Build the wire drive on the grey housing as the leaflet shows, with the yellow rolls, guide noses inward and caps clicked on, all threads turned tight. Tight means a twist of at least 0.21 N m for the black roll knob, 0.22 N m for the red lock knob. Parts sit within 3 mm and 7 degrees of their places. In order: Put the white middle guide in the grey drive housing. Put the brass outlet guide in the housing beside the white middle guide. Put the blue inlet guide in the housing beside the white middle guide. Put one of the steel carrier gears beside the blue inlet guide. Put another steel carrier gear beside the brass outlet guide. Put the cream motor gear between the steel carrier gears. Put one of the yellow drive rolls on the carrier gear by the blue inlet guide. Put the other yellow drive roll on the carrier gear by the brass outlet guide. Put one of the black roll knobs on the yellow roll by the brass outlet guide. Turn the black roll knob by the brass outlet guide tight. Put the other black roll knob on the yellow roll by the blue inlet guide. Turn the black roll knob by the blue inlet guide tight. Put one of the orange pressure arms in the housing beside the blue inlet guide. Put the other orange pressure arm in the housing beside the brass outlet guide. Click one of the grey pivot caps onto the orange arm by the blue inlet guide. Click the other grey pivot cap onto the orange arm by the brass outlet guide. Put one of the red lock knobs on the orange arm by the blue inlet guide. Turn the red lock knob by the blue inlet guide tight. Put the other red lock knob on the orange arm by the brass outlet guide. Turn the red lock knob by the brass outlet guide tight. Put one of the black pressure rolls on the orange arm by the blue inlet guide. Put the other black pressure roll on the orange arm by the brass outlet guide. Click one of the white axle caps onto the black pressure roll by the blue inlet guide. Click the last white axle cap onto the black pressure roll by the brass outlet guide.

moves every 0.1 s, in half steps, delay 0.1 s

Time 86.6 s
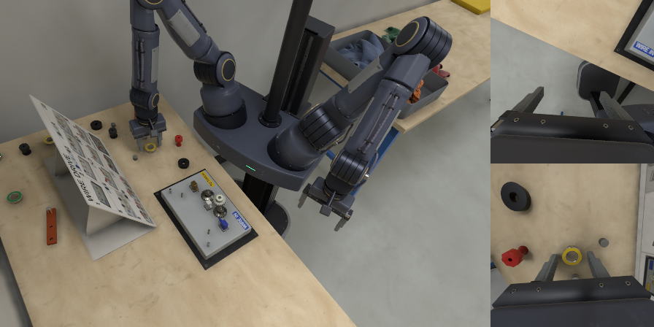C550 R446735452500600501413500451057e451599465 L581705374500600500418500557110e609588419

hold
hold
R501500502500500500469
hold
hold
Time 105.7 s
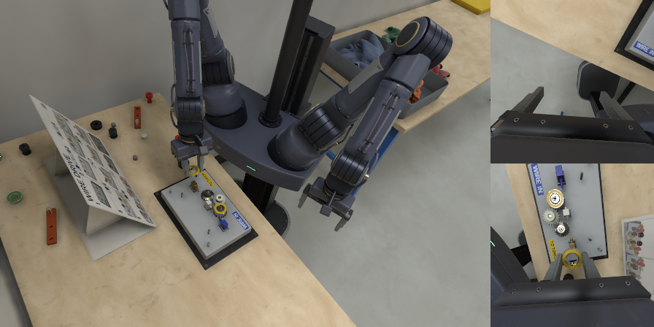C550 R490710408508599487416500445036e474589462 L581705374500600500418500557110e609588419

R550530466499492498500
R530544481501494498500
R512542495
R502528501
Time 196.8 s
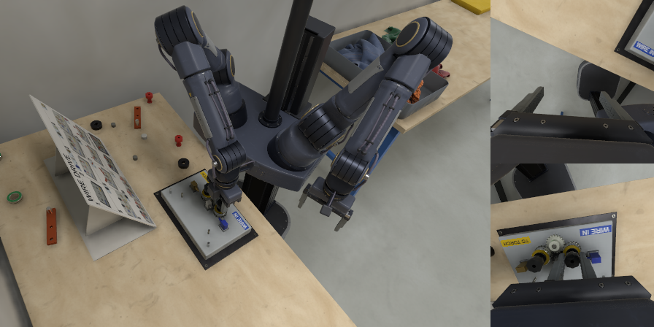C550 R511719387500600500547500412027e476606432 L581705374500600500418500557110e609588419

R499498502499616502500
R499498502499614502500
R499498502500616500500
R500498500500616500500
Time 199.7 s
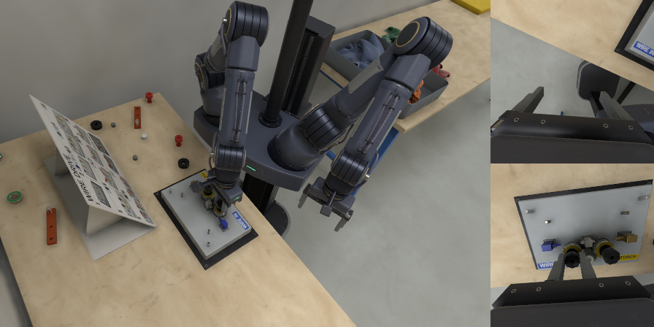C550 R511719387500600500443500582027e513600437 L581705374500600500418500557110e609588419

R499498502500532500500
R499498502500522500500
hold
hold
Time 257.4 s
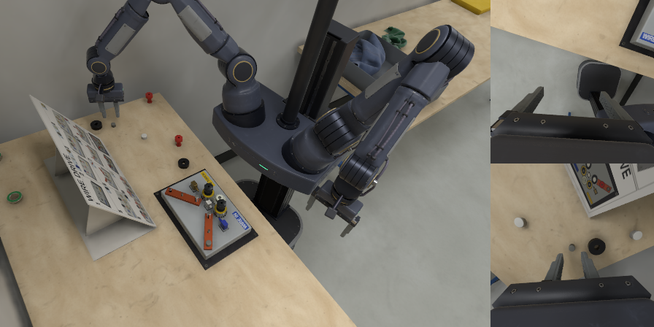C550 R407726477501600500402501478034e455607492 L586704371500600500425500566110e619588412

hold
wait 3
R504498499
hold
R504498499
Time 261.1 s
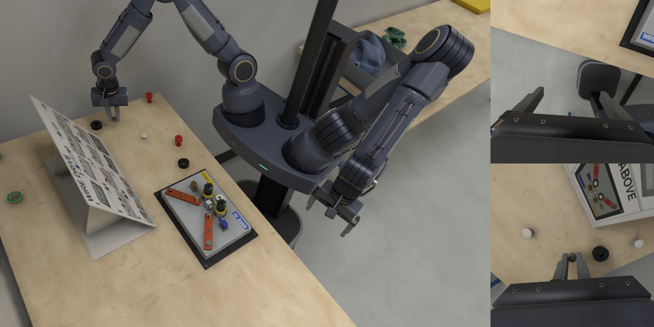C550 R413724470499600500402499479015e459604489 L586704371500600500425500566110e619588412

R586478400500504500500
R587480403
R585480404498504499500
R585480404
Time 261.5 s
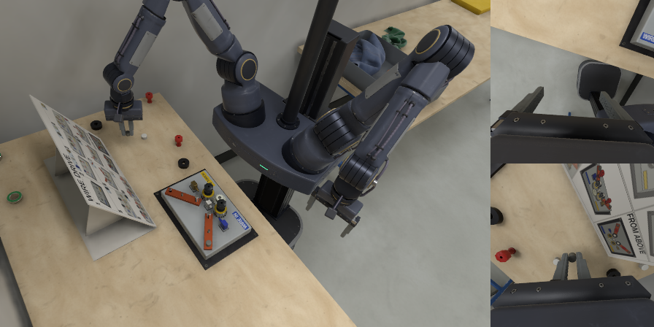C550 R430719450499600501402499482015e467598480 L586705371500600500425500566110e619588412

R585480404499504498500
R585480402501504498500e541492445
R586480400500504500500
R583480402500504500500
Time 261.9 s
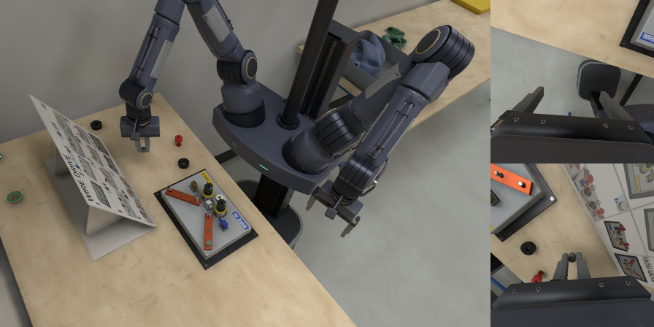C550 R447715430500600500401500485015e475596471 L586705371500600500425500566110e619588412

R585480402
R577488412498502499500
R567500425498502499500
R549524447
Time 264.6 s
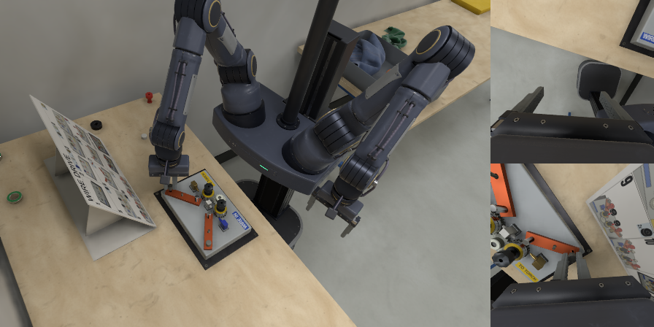C550 R471721401500600500401500488015e484601449 L586705371500600500425500566110e619588412

R501510502
R499510502
R499510502
R499510502
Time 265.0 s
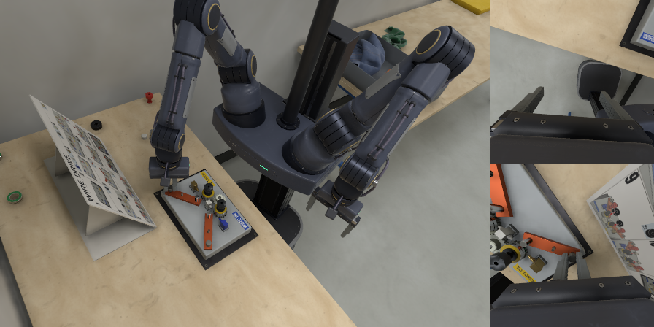C550 R471724401500600500401500488015e484602448 L586705371500600500425500566110e619588412

hold
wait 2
R501504502
R501508502
R501512502
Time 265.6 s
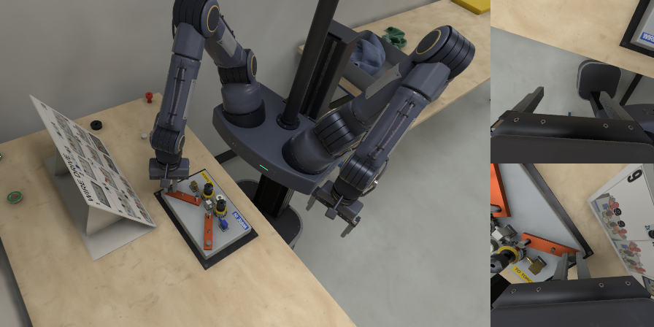C550 R471725401500600500401500488015e484603447 L586705371500600500425500566110e619588412

R501514502
R499514502
hold
R499508504
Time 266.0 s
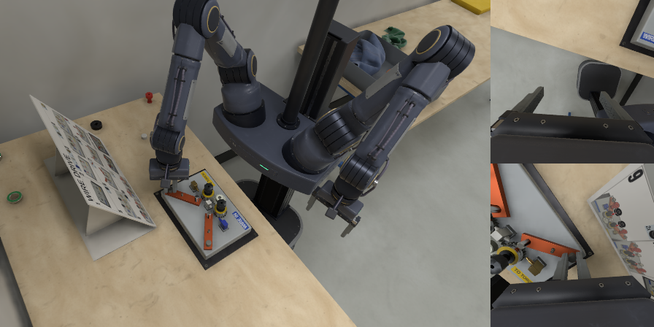C550 R471725401500600499401500488015e483603446 L586705371500600500425500566110e619588412

R499500504
R501498504
R501496502
hold
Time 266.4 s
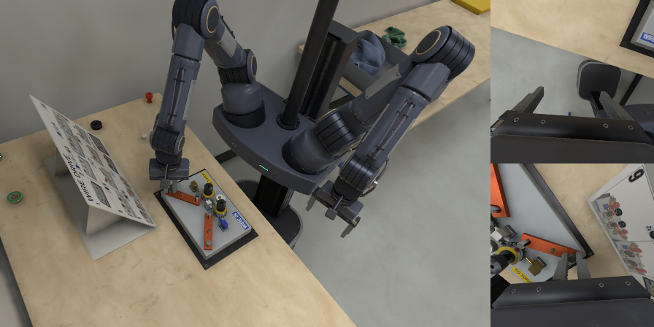C550 R471725401500600500401500488015e483603447 L586705371500600500425500566110e619588412

R499494502
hold
hold
hold
R501498502
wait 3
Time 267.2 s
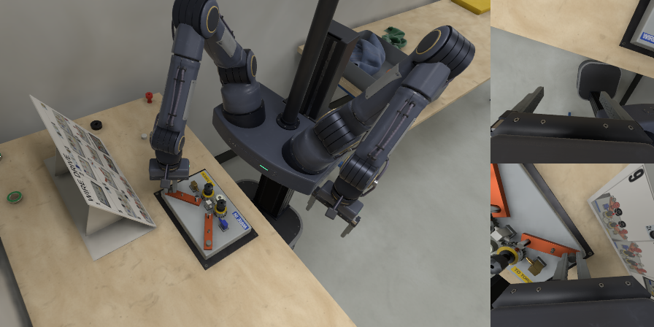C550 R471725401500600500401500488015e483603446 L586705371500600500425500566110e619588412

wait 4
R499498502500500500510
R499498502500500500509
hold
hold
hold
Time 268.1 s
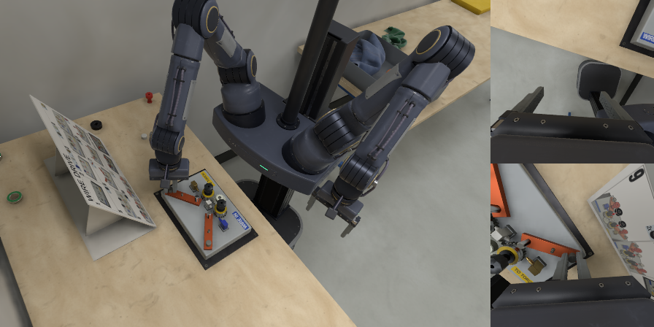C550 R471725401500600500401500488022e483604446 L586705371500600500425500566110e619588412

hold
R501496502
R501482502
R498462506
R495440517500504500500
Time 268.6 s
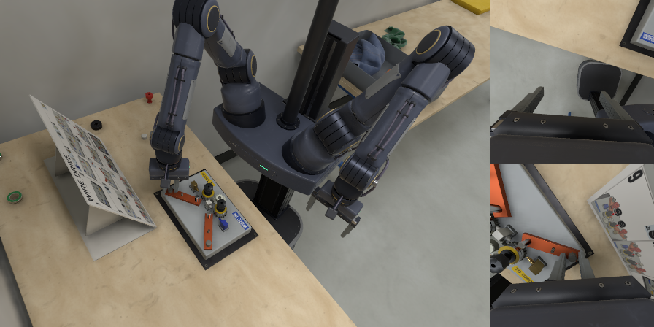C550 R471724401500600500401500488024e484603447 L586705371500600500425500566110e619588412

R490436537500510500522
R478452569500518500500
R468474599500526500500
R462492614502532501500
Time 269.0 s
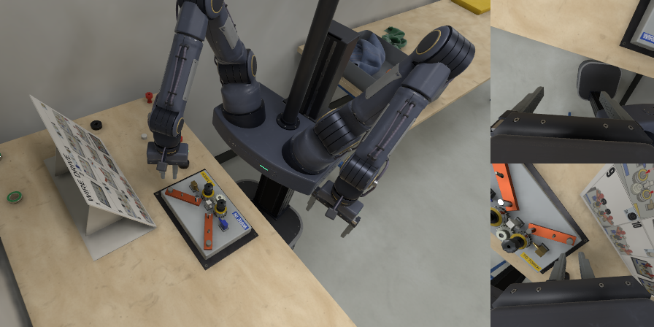C550 R469713409500600500400500495027e485596459 L586705371500600500425500566110e619588412

R460496622502534501500
R462498622500534500500
R461498624500536500500
R461500624500536500500
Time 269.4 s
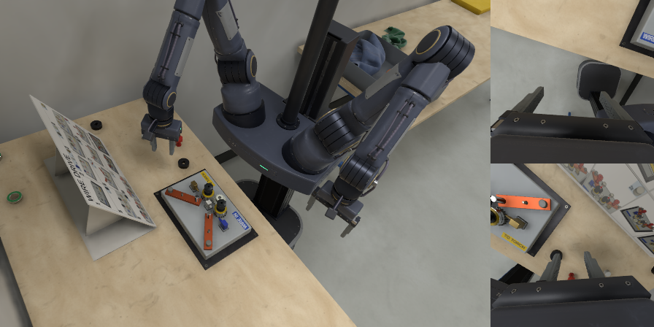C550 R461712433500600500402500518046e484590474 L586705371500600500425500566110e619588412

R462500622502534501500
R459498624502534501500
R459498624502534501500
R462498622500534500500
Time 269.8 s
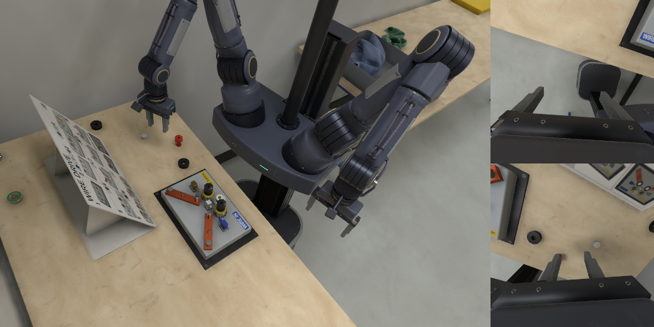C550 R453712458500600500409500542046e484588490 L586705371500600500425500566110e619588412

R461498624500534500500
R460498622502534501500
R460498622502534501500
R460498620502534501500
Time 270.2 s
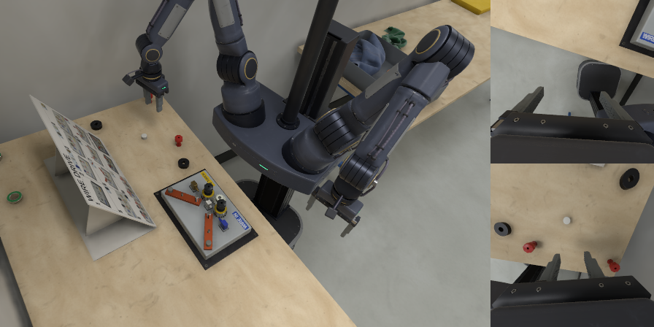C550 R445711483500600500423500563046e485588501 L586704371500600500425500566110e619588412

R461500618502534501500
R463508610502532501500
R469520593500526500500
R482538561500516500500
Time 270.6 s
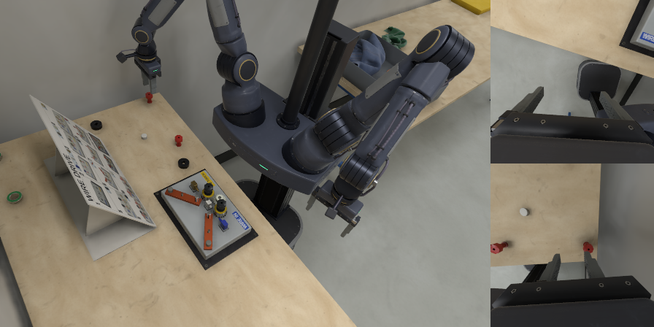C550 R437712507500600500440500580046e482590503 L586704371500600500425500566110e619588412

R488548536502510501500
R496542514
R499526504
R502512501
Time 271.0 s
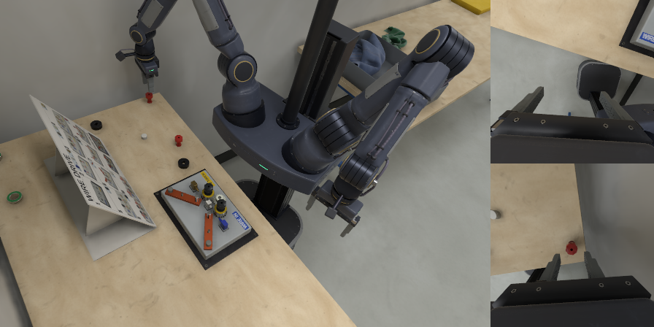C550 R434720516500600500447500585046e472595501 L586704371500600500425500566110e619588412

hold
hold
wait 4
R502500499
hold
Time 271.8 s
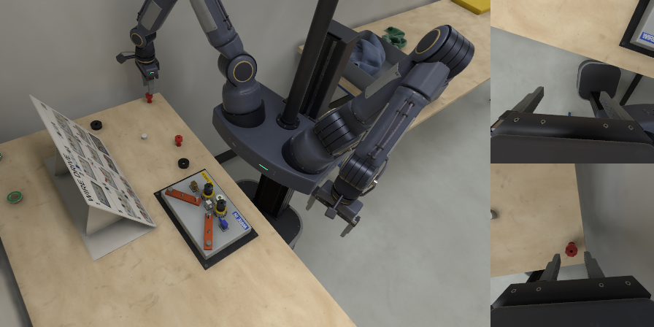C550 R434722516500600501447499585046e470596500 L586704371500600500425500566110e619588412

hold
hold
R502502501500508500500
R502508499500518500500
R501518498499530502500
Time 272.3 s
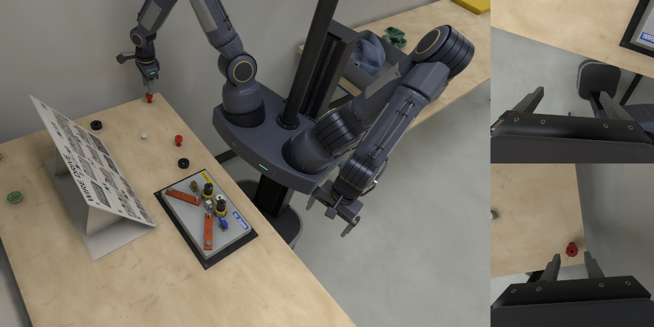C550 R434722516500600501449499586046e470596500 L586704371500600500425500566110e619588412

R501524498499536502500
R502530501500530500500
R502532501500518500500
R500526500
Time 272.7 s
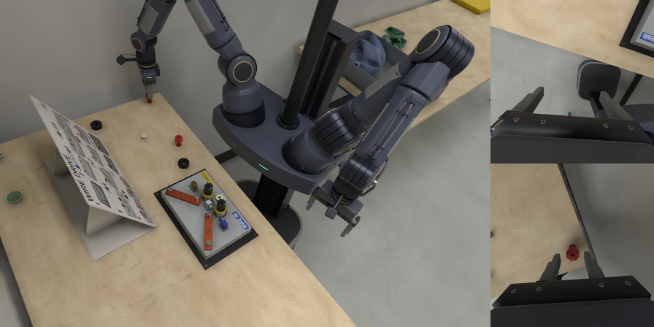C550 R434727516500600501468499595046e466599498 L586704371500600500425500566110e619588412

R500518500500502500469
R502510501
Re495504495
hold
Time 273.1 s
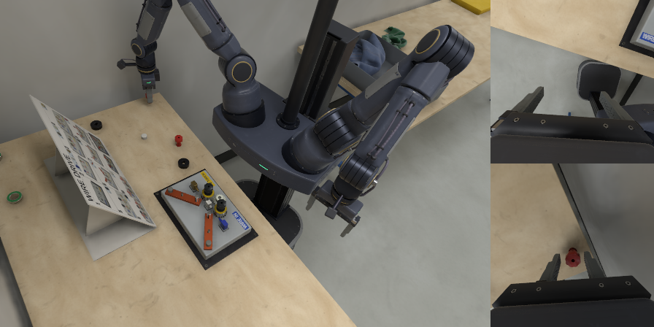C550 R434732515500600501472499596046e462602498 L586704371500600500425500566110e619588412

hold
hold
hold
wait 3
R502482501
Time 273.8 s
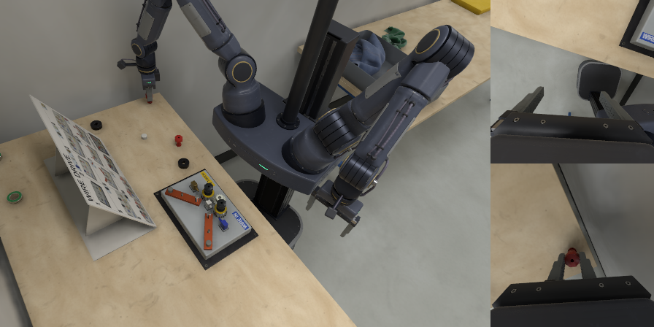C550 R434732516500600501472499596027e462602498 L586704371500600500425500566110e619588412

R502460499499498502500
R504428493499494502500
R508406484500488500500
R521404460501472498500
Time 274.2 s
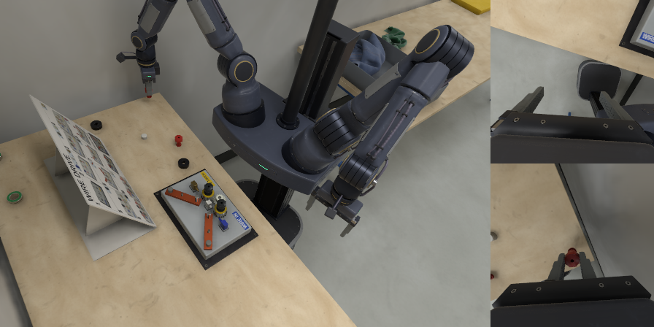C550 R435721515499600500469499595027e469597498 L586704371500600500425500566110e619588412

R534416434501452498500
R546444411500434500500
R551472400500424500500
R553490392501420498500
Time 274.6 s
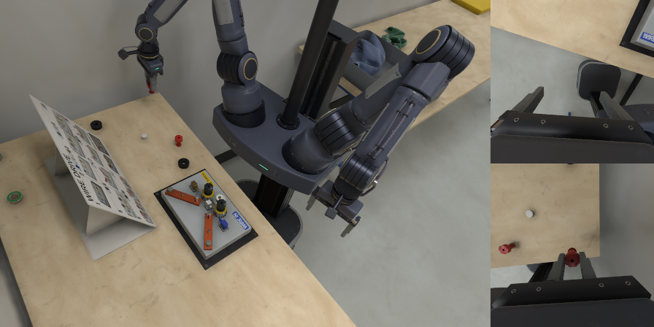C550 R442707500499600500437499578027e489587506 L586704371500600500425500566110e619588412

R555496386501416498500
R556498387498416499500
R556496389498418499500
R555496390498420499500
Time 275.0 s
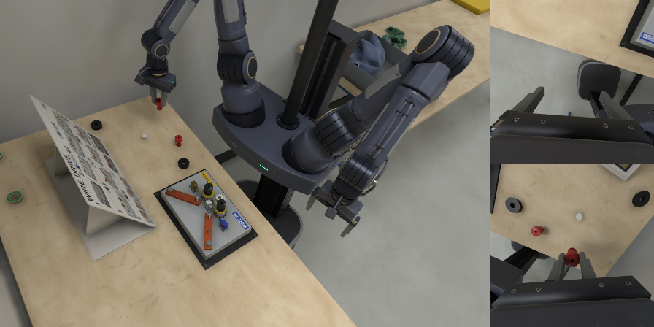C550 R452706477499600500404499529027e492587508 L586704371500600500425500566110e619588412

R554498388498418499500
R553498390498418499500
R553498390499418498500
R556498387499418498500
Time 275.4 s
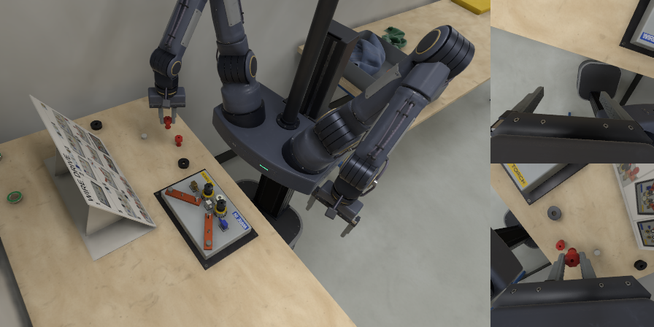C550 R463706454499600500404499472027e489587499 L586704371500600500425500566110e619588412

R555498386498418499500
R554496388498418499500
R554496388498418499500e498510419
R554498388498418499500e499516417
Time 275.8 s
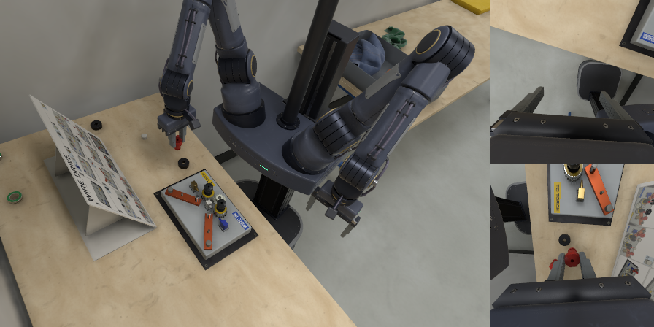C550 R474705431500600500436500423027e487588483 L586705371500600500425500566110e619588412

R556498387498416499500e498520419
R553498392498418499500
R553496390498418499500
R553498390500420500500
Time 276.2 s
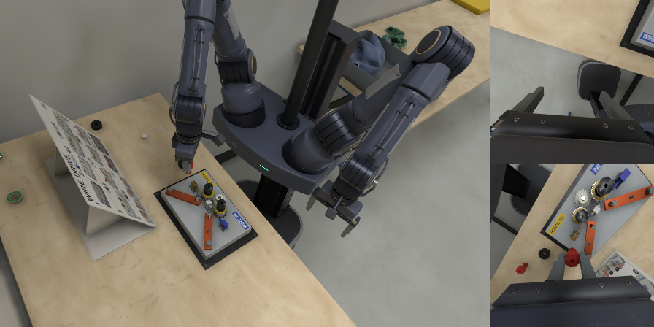C550 R485705407500600500491500400027e486592467 L586705371500600500425500566110e619588412

R553498392500420500500
R553498392498418499500
R552498396499422498500
R548502403498428499500
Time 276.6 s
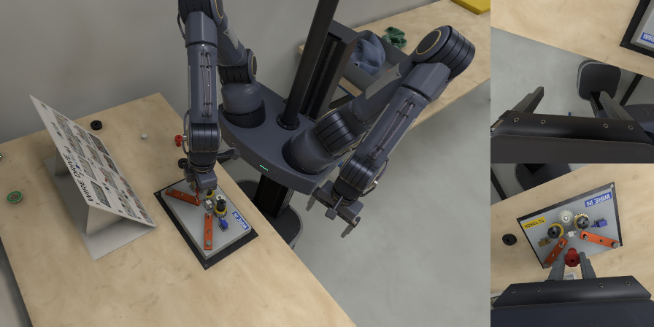C550 R496705385500600500547500412027e486600450 L586705371500600500425500566110e619588412

R540512417498438499500
R527532443498454499500
R514548469498474499500
R507546487498488499500e508528471
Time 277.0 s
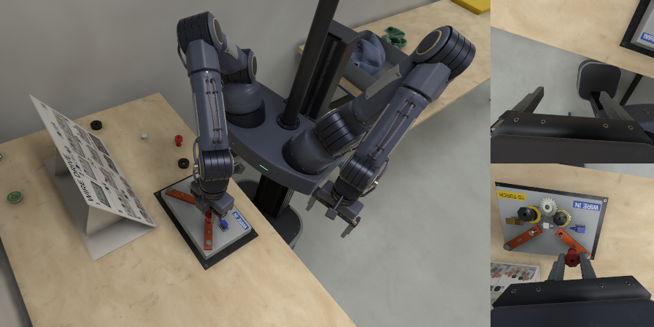C550 R503709369501600501577500436027e487610436 L586705371500600500425500566110e619588412

R503532497
R499514502
R497504503
hold
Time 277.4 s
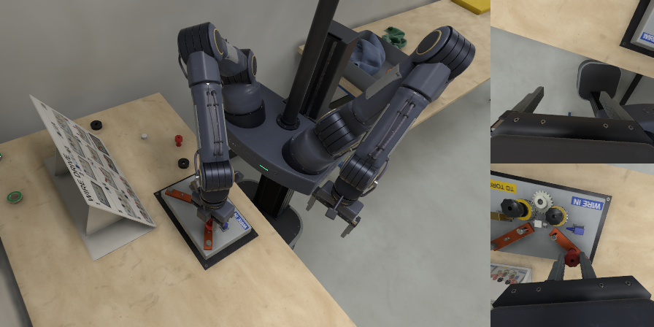C550 R504715368501600500579499439027e488615432 L586705371500600500425500566110e619588413

hold
hold
hold
hold
R499498504
hold
R499498504
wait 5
R499500504
R499504504502500501500
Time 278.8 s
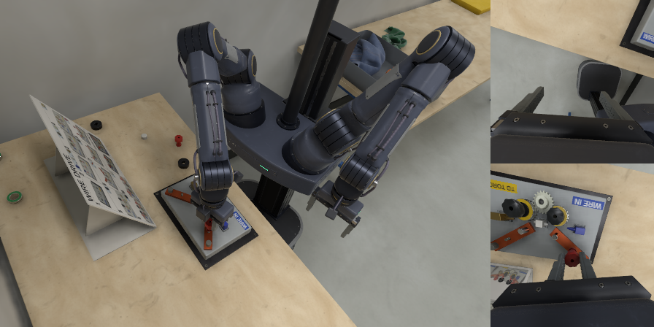C550 R503715368501600500579499439027e487614432 L586705371500600500425500566110e619588412

R499506502
R501508502
R501510502
R499510502
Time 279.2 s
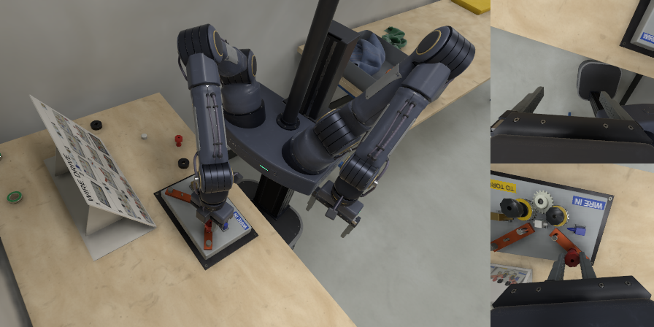C550 R503717368501600501579500439027e487615432 L586705371500600500425500566110e619588412

R499510502
R499510504
R499506502
hold
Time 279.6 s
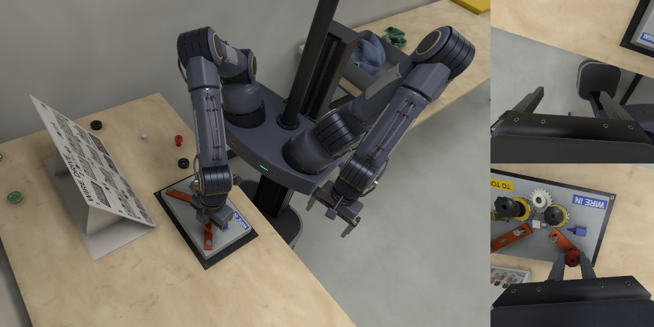C550 R503719368501600501579500439027e487616431 L586705371500600500425500566110e619588412

hold
R501500504500506500500
R501500504500518500500
R501500504500554500500
R501500502500590500500
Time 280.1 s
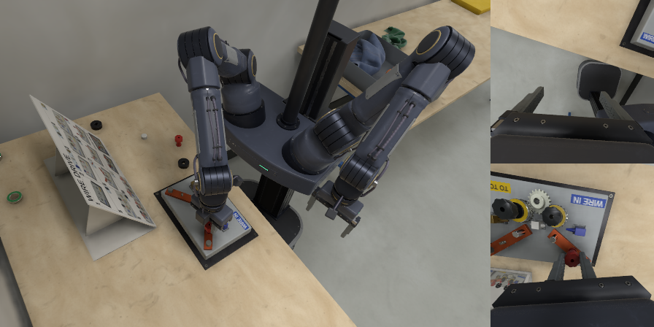C550 R503719368501600501575500434027e488616431 L586705371500600500425500566110e619588412

R501500502500612500500
R501500502500616500500
R501500502500618500500
R501500502500618500500e547488494
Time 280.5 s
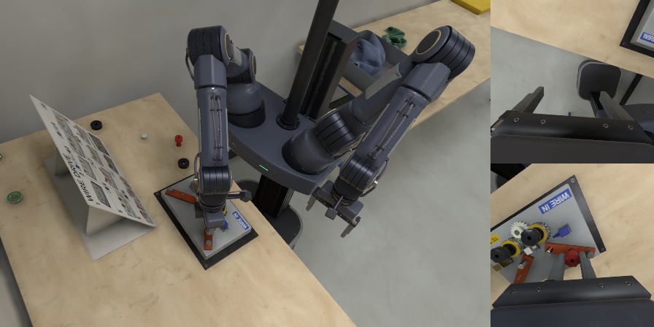C550 R503719368501600500515500401027e494614430 L586705371500600500425500566110e619588412

R501500502500618500500
R501500502500616500500
R501500502500616500500
R501500502500614500500
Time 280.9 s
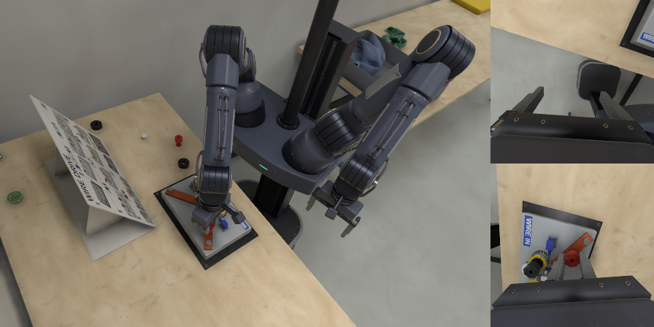C550 R503719368501600499436500423027e503611430 L586705371500600500425500566110e619588412

R501500502500616500500
R499500502500614500500
R499500502501618498500e551508493
R499500502500618500500
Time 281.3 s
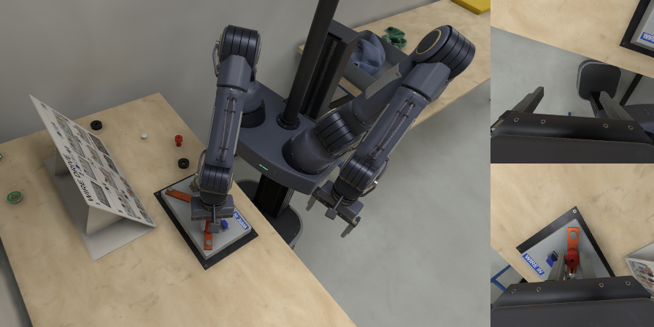C550 R503719368500600499400500493027e511611429 L586705371500600500425500566110e619588412

R499500502500616500500
R499500502500616500500
R499500502500616500500
R499500502500616500500
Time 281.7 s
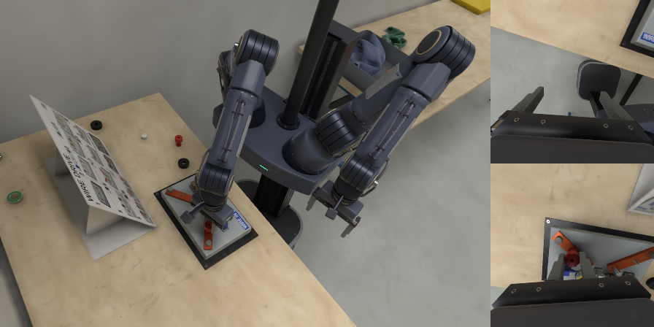C550 R503719368500600500428500570027e522613428 L586705371500600500425500566110e619588412

R499500502500616500500
R499500502500616500500
R499500502500614500500
R499500502500608500500e541524492
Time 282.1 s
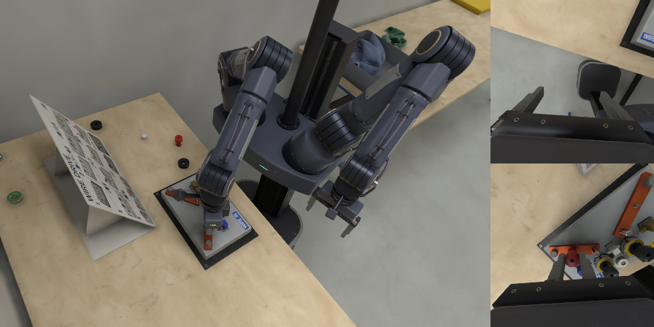C550 R503719368499600500502500600027e530616427 L586705371500600500425500566110e619588412

R499500502500570500500
hold
hold
R499500504500500500500
